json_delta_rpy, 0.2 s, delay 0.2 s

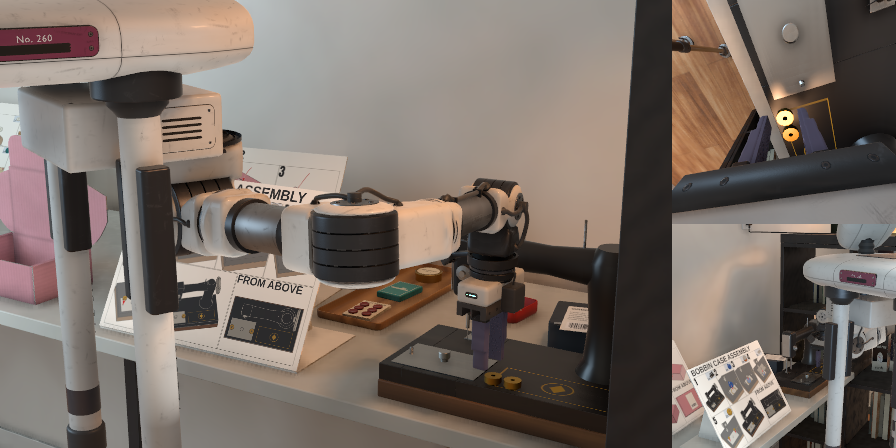R 595 -201 946, 0 1 -100, 93 36 1, 36. Base. Camera -306 -1258 1505, 50 82 -26, 85 -52 0

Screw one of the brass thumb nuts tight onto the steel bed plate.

{}
